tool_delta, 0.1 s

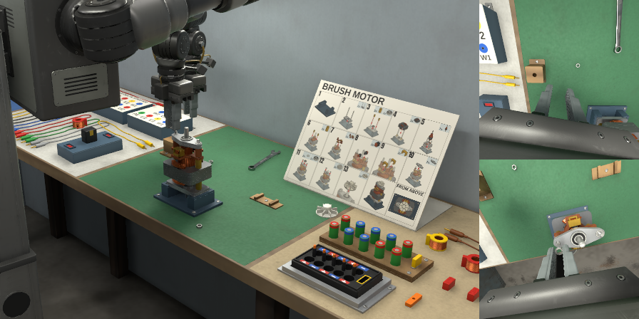R -163 590 1589, 0 100 0, 72 0 -69, 15. L -137 645 1844, 0 100 1, 55 1 -83, 26. Base. Camera 1678, 0 40 92, 100 -1 0

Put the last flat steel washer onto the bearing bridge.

R502500501500500500497 L500500500 B500500500
